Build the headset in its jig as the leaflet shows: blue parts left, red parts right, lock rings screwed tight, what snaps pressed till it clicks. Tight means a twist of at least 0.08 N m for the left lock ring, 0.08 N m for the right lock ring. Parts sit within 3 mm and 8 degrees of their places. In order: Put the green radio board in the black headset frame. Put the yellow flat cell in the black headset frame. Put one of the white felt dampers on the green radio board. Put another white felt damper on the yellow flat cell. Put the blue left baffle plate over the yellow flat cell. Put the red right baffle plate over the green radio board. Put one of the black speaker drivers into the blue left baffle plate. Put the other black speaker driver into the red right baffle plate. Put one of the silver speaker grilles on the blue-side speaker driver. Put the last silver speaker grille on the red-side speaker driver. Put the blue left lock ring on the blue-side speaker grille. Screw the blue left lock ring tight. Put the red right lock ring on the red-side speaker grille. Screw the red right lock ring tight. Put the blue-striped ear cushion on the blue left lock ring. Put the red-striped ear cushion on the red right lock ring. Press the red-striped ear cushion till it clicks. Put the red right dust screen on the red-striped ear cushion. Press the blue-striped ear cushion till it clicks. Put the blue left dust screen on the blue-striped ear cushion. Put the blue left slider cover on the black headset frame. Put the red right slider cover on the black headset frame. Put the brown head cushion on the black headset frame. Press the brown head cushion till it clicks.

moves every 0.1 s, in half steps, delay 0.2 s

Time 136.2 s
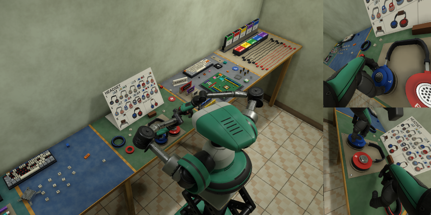C544 R538843576500600500400500506028t516517607i516577608m507544574r490540566l479539560e645781562 L495846537500600501596500471051t515488624i524421625m506422625r490460560l479460555e470766467

L502502500500610500500
L502500500498610498500r500499498l500499498
L502502500498610498500
L504502497500610498500
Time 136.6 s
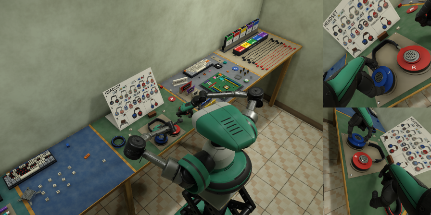C544 R538843576500600500400500506028t516517607i516577608m507544574r490540566l479539560e645781562 L495846537500600500548499412051t515487624i524421626m506421625r491460558l479460552e461766450

L504502499501604494500m500509498r499499499l500499499
L506500501497590486500
L506500501495586485500t503488499r499498499
L504502501497602494500
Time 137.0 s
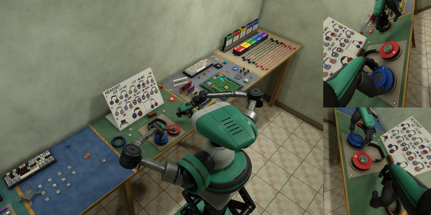C544 R538843576500600500400500506028t516517607i516577608m507544574r490540566l479539560e645781562 L496846537503600498477498403051t513487624i524421626m506421625r490459556l478458551e457769441

L500504500505626507500t505487499i499506499m500508499
L500506500509632506500
L502504498504624501500
L502504498500614498500t499486499
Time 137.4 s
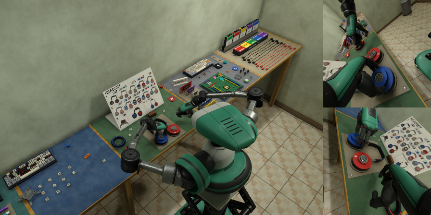C544 R539843576500600500400500506028t516517607i516577608m507544574r490540566l479539560e645781562 L496846537498600499413498450051t517488625i524421625m506422625r490457556l478458551e457784448

L500504498498612500500
L500504498498610500500
L500502498496610501500t498487498
L500502498496606501500
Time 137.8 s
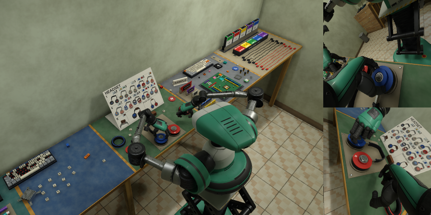C544 R538843576500600500400500506028t516517607i516577608m507544574r490540566l479539560e645781562 L496846537499600502404499527051t517487625i523420625m506422625r490457556l478458551e466790465

L500502498498598500500
L500502498498574502500
L498502498498548502500
L498502498498524500500
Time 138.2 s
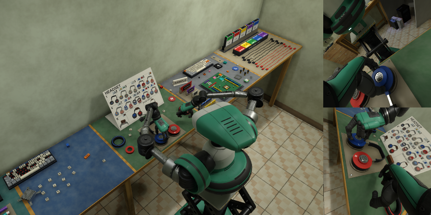C544 R539843576500600500400500506028t516517607i516577608m507544574r490540566l479539560e645781562 L496846537501600501441499581051t516488624i524420625m506422625r490457556l478458551e477790478

hold
hold
Lt499488499
L500500500500502502500t499494500i500503500m500503500
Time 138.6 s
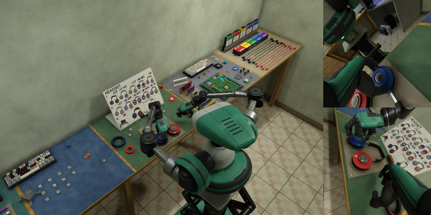C544 R538843576500600500400500506028t516517607i516577608m507544574r490540566l479539560e645781562 L496846537501600501450500587051t515488624i524420625m506422625r490457556l478458551e478790479

L500500500500504502500t501500500i500499500m500500501
L500500500500504500500t500501500m500499500
L498500500500502500500t500501500i500498500m500498500
L498500500500492500500t500502500i500498500m500497500
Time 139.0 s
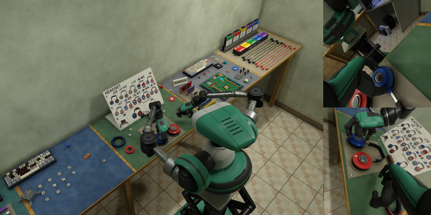C544 R538843576500600500400500506028t516517607i516577608m507544574r490540566l479539560e645781562 L496846537501600501452500588054t515489624i524419625m505421626r490457556l478458551e479790480

L500500500500474502500t500503500i500497500m500496500e490496490
L500500498500446500500t500508500i500492500m501489500r500502503l500501501
L502500500500420500500t500506500i500493500m501488500r500502506l501502505
L500500498500400498500m501492500r500501505l500501504e441510436
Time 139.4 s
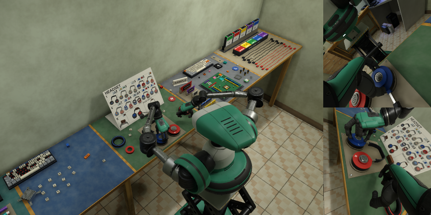C544 R538843576500600500400500506028t516517607i516577608m507544574r490540566l479539560e645780562 L496846537500600501437499578062t515493624i524415625m506416626r490458556l478459551e476789477

L500500500502390500500m500496500r500500503l500501503
L500498498502386500500m500501500r500500502l501502503e435502406
L502496498502386498500m500502500r500500502l501502503
L502496498502388498500r500500502e453488403
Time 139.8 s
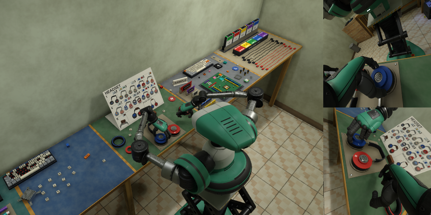C544 R538843576500600500400500506028t516517607i516577608m507544574r490540566l479539560e645781562 L496846537498600500401498514072t515497624i524410625m507408625r490459562l478461556e464791462

L502498500502388498500r500500502
L500496500502394498500m500501500r500500502l500499501
L500498500504398497500r500500502e482462438
L502498500504406499500l500499501
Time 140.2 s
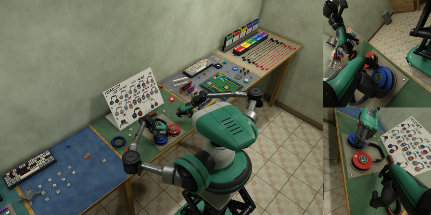C544 R538843576500600500400500506028t516517607i516577608m507544574r490540566l479539560e645780562 L496846537499600499420498440072t515497624i524410625m507409625r490459564l479462558e456788444

L504498497502414500500
L504498497500420498500
L500498500500418498500
L500498500500414500500
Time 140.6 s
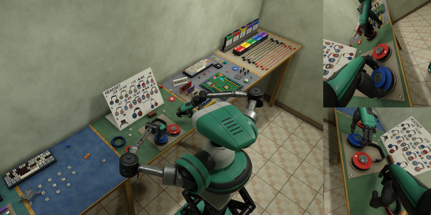C544 R538843576500600500400500506028t516517607i516577608m507544574r490540566l479539560e645780562 L496846536500600499471499404071t515497624i524410625m507410625r490459566l478461559e455779438

L500500500500408500500
L500498502502400500500
L498500502502392500500
L498498502500386500500e531506588
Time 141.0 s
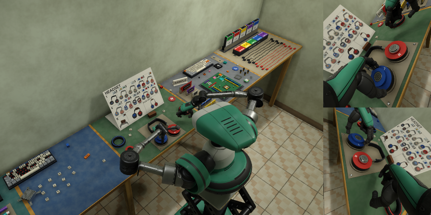C544 R538843576500600500400500506028t516517607i516577608m507544574r490540566l479539560e645780562 L496846536501600499534499406071t515497624i524410625m507410625r490459566l478461559e456780444

L498500502500386500500
L500498500498386500500e548512595
L500500498498386500500e554506590
L500500498498386500500e563474586
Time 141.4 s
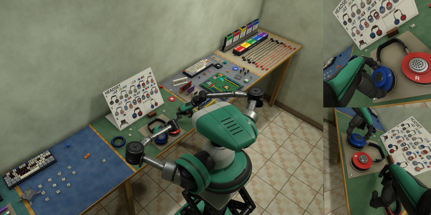C544 R538843576500600500400500506028t516517607i516577608m507544574r490540566l479539560e645780562 L495846537501600501591499459071t515497624i524410625m507410625r490459566l478461559e464782461

L500500500498388500500e563468574
L500498500498392500500e563462561
L502500498498404498500e551472545
L500496498500430500500e536480530
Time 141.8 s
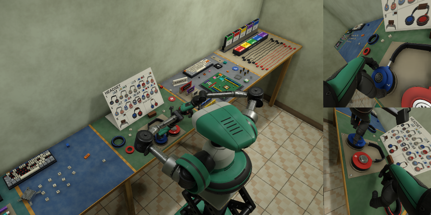C544 R538843576500600500400500506028t516517607i516577608m507544574r490540566l479539560e645780562 L495846537500600501593499536071t515497624i524410625m507410625r490459566l478461559e476777476

L500498498500456500500e521488516
L500498500500480500500
hold
hold
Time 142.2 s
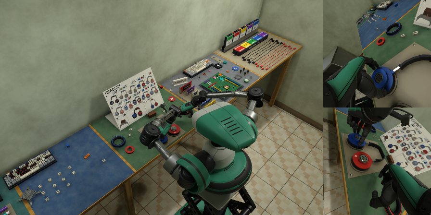C544 R538843576500600500400500506028t516517607i516577608m507544574r490540566l479539560e645781562 L495846536499600501574500567071t515497624i524410625m507410625r490459566l478461559e481774480

hold
Lt500495500i500505500m500504500
L502500498500504500500m500505500
L502500498500506500500t500495500i500505500m500505500
L502500498500506500500t500495500i500505500m500505500
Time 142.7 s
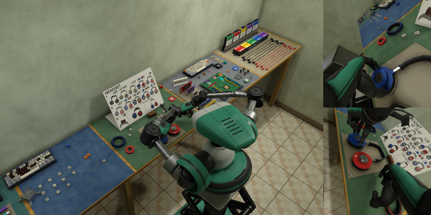C544 R538843576500600500400500506028t516517607i516577608m507544574r490540566l479539560e645781562 L496846536500600501575500566065t515493624i524414625m506413626r490459566l478461559e481774480

L500500500500504500500i500505500m500505500
L500500500t500496500i500505500m500505500
Lt500496500i500505500m500505500
Lt500501500i500501500m500505500
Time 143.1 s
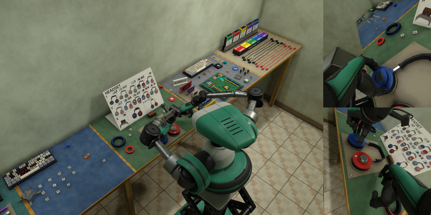C544 R538843576500600500400500506028t516517607i516577608m507544574r490540566l479539560e645781562 L496846536500600501577500564055t515489624i524419625m506419626r490459566l478461559e481773480

Lt499500500m500501500
L500502500t500495500i500502500m500502499
L500502500500504500500t501489500i499504500m500503499r500500497l501500498
L500502500500516500500t501490499
L500502498500534500500t501490499i499505499m500504499r500500497l501499497
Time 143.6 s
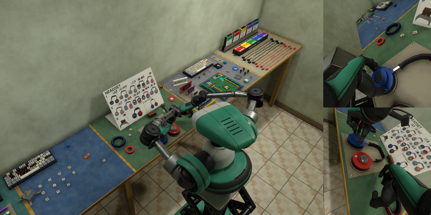C544 R538843576500600500400500506028t516517607i516577608m507544574r490540566l479539560e645781562 L496846536500600501578500563052t515489625i524420625m506421625r490459565l479461559e481773480

L500502498500560500500t500491499r500500497
L498502500500584500500l501500498
L498500500500600500500i500505500r500500497l500500498
L500500500500606500500
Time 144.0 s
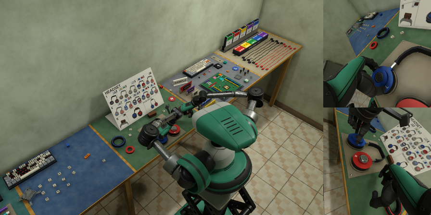C544 R538843576500600500400500506028t516517607i516577608m507544574r490540566l479539560e645781562 L496846536500600501596499529052t516488624i523421625m506422625r490459561l479460556e477770476

L500502500500608500500r500499497l500500498
L500502500500608500500
L502502500500608500500r500499497l500499498
L502500500500608500500
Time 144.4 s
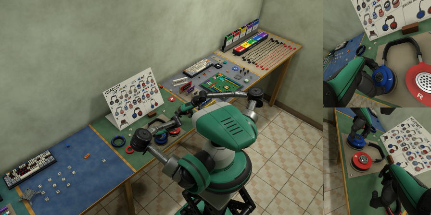C544 R538843576500600500400500506028t516517607i516577608m507544574r490540566l479539560e645781562 L495846537501600501589499455052t515488624i524420625m506421625r490459558l479460553e467767463

L502502500500608500500
L502502500500608500500r500499499l500499499
L504502499500608500500
L504502499499606496500
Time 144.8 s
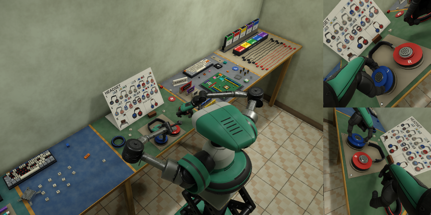C544 R538843576500600500400500506028t516517607i516577608m507544574r490540566l479539560e645781562 L495846537500600499532499405052t515487624i524420625m506421625r490458557l478459552e459768446

L506502501498596488500
L506502501496590489500
L502502502500602498500
L502504500505606505500
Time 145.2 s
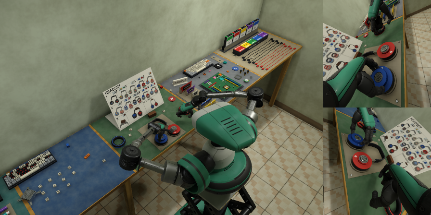C544 R538843576500600500400500506028t516517607i516577608m507544574r490540566l479539560e645781562 L496846537503600497464498407052t514488624i523420625m506421625r490458556l478458551e457772441

L502504500505582503500
L502504498502550500500t496491499
hold
Lt491491499
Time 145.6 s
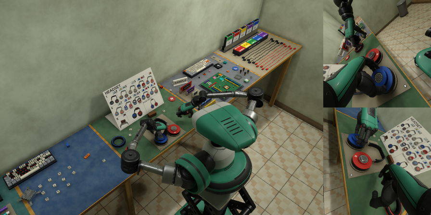C544 R539843576500600500400500506028t516517607i516577608m507544574r490540566l479539560e645781562 L496846537499600500419500441052t520488624i523421625m506422625r490458556l478458551e457783445

L500502500
hold
L500502500498502500500t495495500i500503500m500502500
Lt502499500i500501500m500501500
L500500500t503501500i500499500m500499500
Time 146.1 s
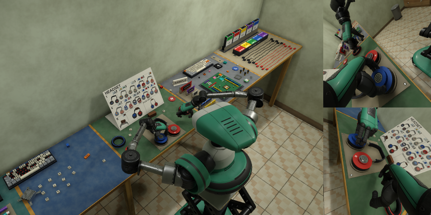C544 R538843576500600500400500506028t516517607i516577608m507544574r490540566l479539560e645781562 L496846537500600500418500443052t517488624i524421625m506421625r490458556l478458551e457784446

Lt503501500i500498500m500498500
Lt501502500i499497500m500498500
Lt501502500i499497500m500497500
R495498497 Lt499506500i500491500m500492500r500501502l500501502
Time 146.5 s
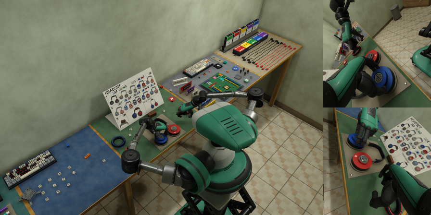C544 R538843576500600500400500506028t516517607i516577608m507544574r490540566l479539560e645781562 L496846537499600500418500443056t520490624i523419625m506419625r490458556l478458551e457784446

R484496491 L502496500t497505500i500490500r500501504l501503503
R463494478 L500490500t496503500i501491500l501502505
R438492463 L496476499500498500500i500498500r500501506
R420490452 L482464491500492500500t498500500i500502500m501499500l500500502
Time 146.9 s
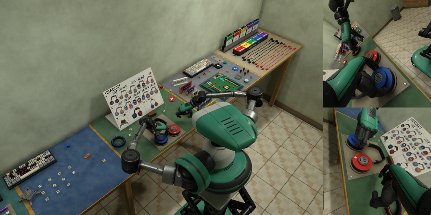C544 R535842574500600500400500506028t516517607i516577608m507544574r490540566l479539560e642780564 L496845537500600500418499443069t517495625i523409625m506412625r490459560l479461554e457783446

R408492446e407470526 L462460481500480500500r500501505l500500502e491476461
R404496443 L439464469500470500500t499500500r500500502e489474441
R403498441502500500500 L419472458500460498500r500500502l500500502e487482423
R403498441 L406478453500452498500l500500502e491484412
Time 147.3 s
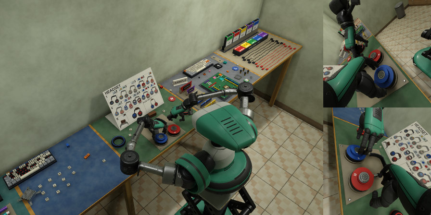C544 R517841563500600499400501506028t516517607i516577608m507544574r490540566l479539560e624774569 L489838534499600499425499433069t516495625i523411625m507411625r490460565l479461557e455779438

R404500443 L401484450498450500500
R402496443 L401478452500450500500
R406502443 L403484451500450500500
R404500443 L401482452500450500500
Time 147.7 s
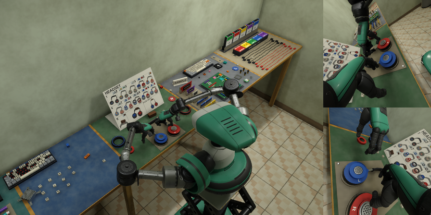C544 R497841551501600500400501505028t516517607i516577608m507544574r490540566l479539560e601771570 L469834524500600499453500412069t515495624i523411625m507411625r490460566l478461559e454777421

R404498445e401500472 L401480452500452500500
R404498443e402498464 L401480452498452500500e513494449
R404498443e404504457 L401480452498452500500e514496455
R404498445e407512450 L402480454500450500500e511498459
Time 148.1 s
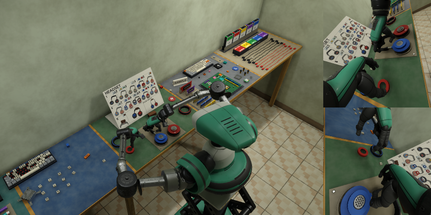C544 R477841539501600500400501505028t516517607i516577608m507544574r490540566l479539560e580771564 L448831514501600499486499401069t515495624i523411625m507411625r490460566l478461559e456777408

R404502445e410520444 L403482451500450500500e512502465
R406504446e415522437 L404482453500452500500e509500472
R411510448e420528432 L406482455500454500500
R422516456e435538437 L419484458498458500500
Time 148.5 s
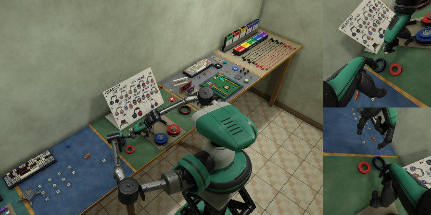C544 R457841527501600500400501505028t516517607i516577608m507544574r490540566l479539560e561775552 L428827504502600500521499402069t515495624i523411625m507411625r490460566l478461559e458777400

R445518468e455546454 L441488470498470502500
R466512484e476538472 L464492482500482502500
L484496493500492502500
hold
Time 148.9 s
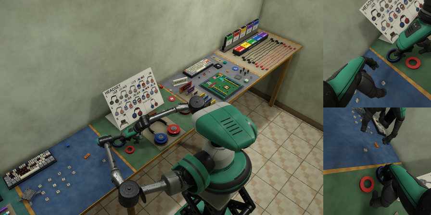C544 R445844519501600500400501505028t516517607i516577608m507544574r490540566l479539560e550783542 L415825497502600500543499410069t515495624i523411625m507411625r490460566l478461559e459777398

R500500502
hold
hold
hold
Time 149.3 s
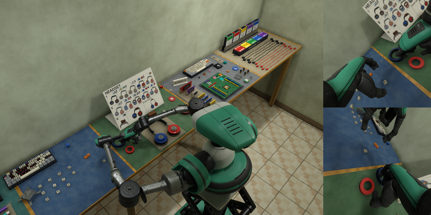C544 R444845519500600500400500505028t516517607i516577608m507544574r490540566l479539560e550783541 L414824497501600500544499410069t515495624i523411625m507411625r490460566l478461559e459777398

Rt501497506i500505508m499500508
Rt502488514i502515515m498507528
Rt502478516i505524515m499533546
Rt499476510i505521508m500557541
Rt499483503i506511501m500550521
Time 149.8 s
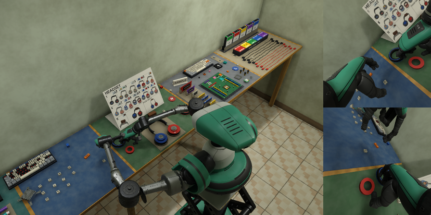C544 R444845519500600500400500505042t517510617i517588620m506545593r490540566l479539560e550783541 L414824497501600500544500410069t515495624i523411625m507411625r490460566l478461559e459777398

Rt498492499i504504499m502533504
Rt499497499m501514499
Rm501506500
hold
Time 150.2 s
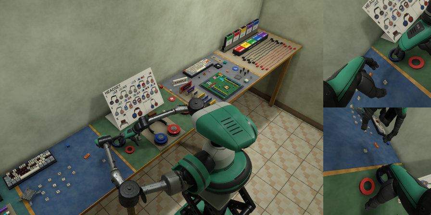C544 R444845520500600500400500505096t516489623i523605624m505603625r490540566l479539560e550783541 L414824497501600500544500410069t515495624i523411625m507411625r490460566l478461559e459777398

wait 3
R502502498t499510501i500491501m500495500
R502504498t499515501i500485501m500490500e500512502
R501506496t500515501i500485501m500488500e500518502
R501510494t500507500i500493500m500488500e500520500
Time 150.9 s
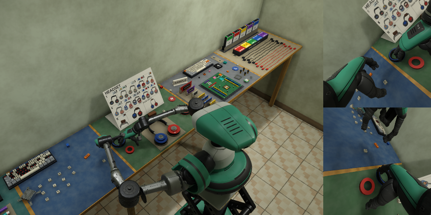C544 R444845519500600500400500505087t515497624i524597625m506601625r490540566l479539560e550784541 L414824497501600500544500410069t515495624i523411625m507411625r490460566l478461559e459777398

R500510492t500505500i500497500m500498500e500516498
R502510489t500501500m500495500e500516498
R502510489e500516500
R500514492e500518498
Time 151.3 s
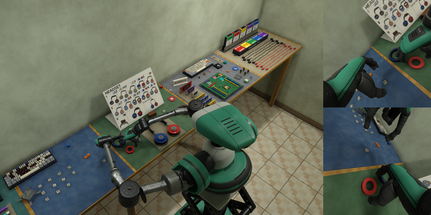C544 R444847518500600500400500506071t515505624i524589625m506592625r490540566l479539560e550788541 L414824497501600500544500410069t515495624i523411625m507411625r490460566l478461559e459777398

R501520496e500522498
R500522498e502522498
R502522500e502524498
R500516500e502520498
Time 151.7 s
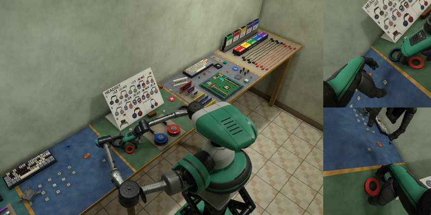C544 R445851517500600500400500506069t515504624i524589625m506589625r490540566l479539560e550792541 L414824497501600500544500410069t515495624i523411625m507411625r490460566l478461559e459777398

hold
hold
hold
R502502500t500504500i500496500m500497500
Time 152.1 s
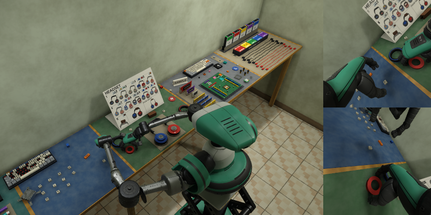C544 R444853517500600500400500505069t515504624i524589625m506589625r490540566l479539560e550795541 L414824497501600500544499410069t515495624i523411625m507411625r490460566l478461559e459777398

R502504500t500506500i500494500m500495500
Ri500494500m500495500
Rt500505500i500494500m500495500
R500500500t500505500i500494500m500495500
Ri500495500m500495500
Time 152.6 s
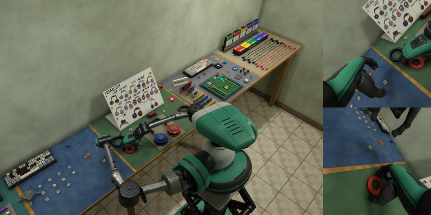C544 R445854517500600500400500505057t515510624i524582625m506583625r490540566l479539560e550795541 L414824497501600500544500410069t515495624i523411625m507411625r490460566l478461559e459777398

Rt500499500i500500501m500495500
Rt500502500i500499500m500499500
Rt500508500i500497500m500498500r500500499l500500499
R500498500t501515499i499494499m500496499r500500497l501500497
R500492500t501515499m500495499
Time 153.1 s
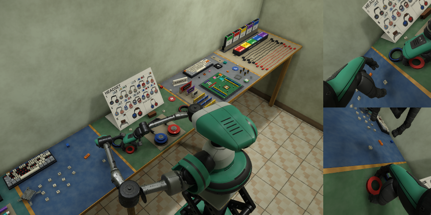C544 R445854517500600500400500505054t515511624i524580625m506580626r490540566l479539560e550795541 L414824497501600500544500410069t515495624i523411625m507411625r490460566l478461559e459777398

R500484500i499492499m500493498r500500497l501501497
R502464500r500500497l501500497
R507446503500498500500
R521440512500492500500r500500497l500500498
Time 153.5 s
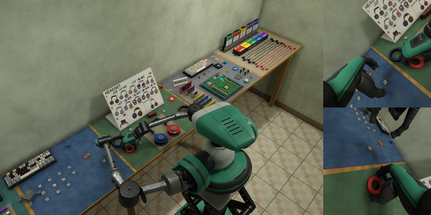C544 R445851517500600500400500505052t515513625i524579625m506579625r490540562l479539556e550793541 L414824497501600500544499410069t515495624i523411625m507411625r490460566l478461559e459777398

R541446523500486500500
R566464538500478500500t500514498r500501497l500500498
R587480551500472500500e580494577
R600492556500468498500l500501498e594500576
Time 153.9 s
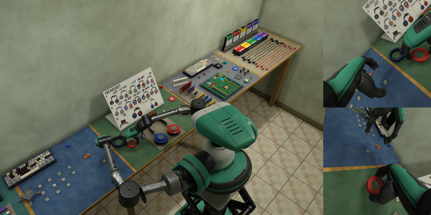C544 R452840521500600500400500496052t515513625i524579625m506579625r490540559l479539553e557790550 L414824497501600500544500410069t515495624i523411625m507411625r490460566l478461559e459777398

R603494558500468498500e596506565
R603494558498466498500r499501499e598512555
R603494558498466498500e598510545
R603494558500466498500l500501499
